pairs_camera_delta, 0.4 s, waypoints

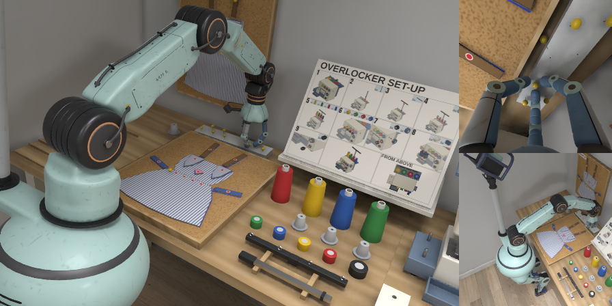R 71 -37 1402, -10 87 49, 53 -37 77, 19, tips 0 -18 147, 15 9 147, -15 9 147. Base. Camera 668, 9 -87 -49

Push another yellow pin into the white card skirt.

position x=+0 y=+0 z=+0 rotation rx=+0.4 ry=+0.1 rz=-0.1 grip=-11 thumb thumb_x=+0 thumb_y=+5 thumb_z=+0 index index_x=-5 index_y=-3 index_z=+0 middle middle_x=+5 middle_y=-3 middle_z=+0 | base forward=-1 left=+0 turn_left=+0.0
